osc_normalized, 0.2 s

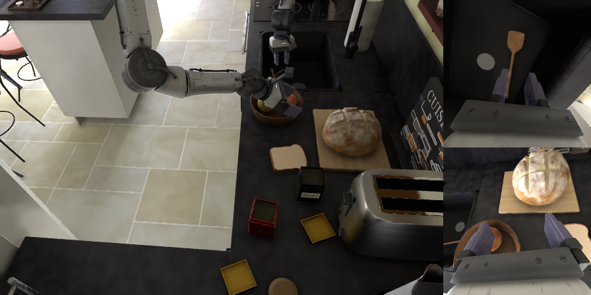R 507 -72 1016, 64 55 -53, 65 -76 0, 94. L 288 251 906, 16 -17 -97, -72 -70 0, 33. Base. Camera 835 -824 1729, -43 49 -76, 79 61 -6

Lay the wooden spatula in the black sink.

[0.000, 0.000, 0.000, 0.000, 0.000, 0.000, -1.00, -0.055, -0.099, 0.246, -0.044, -0.043, 0.024, 0.31, 0.000, 0.000, 0.000]
